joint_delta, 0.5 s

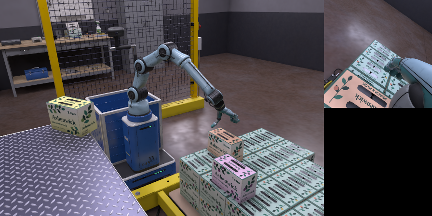R joints -22 22 31 79 45 50 -99, 827 351 698, -7 -7 -100, -5 100 -6, 114, tips 18 -37 129, 25 149 130, 5 149 131, -15 150 127, -35 145 104. Camera 2004 -750 1485, -81 44 -38, 49 87 -4

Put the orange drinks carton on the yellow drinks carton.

R490554544475553442431500t500500500i500500500m500500500r500499499l500501499
